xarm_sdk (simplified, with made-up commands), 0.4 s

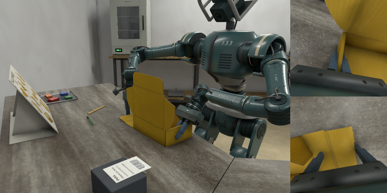R 454 -213 21, 0 6 -100, 4 -100 -6, 95. L 450 105 34, 70 3 -71, 5 -100 1, 9. Base. Camera 1037 750 466, -54 -79 -30, -82 57 -1
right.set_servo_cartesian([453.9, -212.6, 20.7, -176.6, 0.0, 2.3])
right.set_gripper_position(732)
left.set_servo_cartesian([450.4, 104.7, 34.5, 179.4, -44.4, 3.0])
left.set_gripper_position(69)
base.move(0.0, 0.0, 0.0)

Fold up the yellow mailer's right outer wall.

right.set_servo_cartesian([454.1, -217.4, 21.8, -175.7, 0.0, 2.4])
right.set_gripper_position(724)
left.set_servo_cartesian([451.4, 103.7, 31.7, 179.1, -45.4, 3.3])
left.set_gripper_position(0)
base.move(-0.1, 0.0, 0.0)
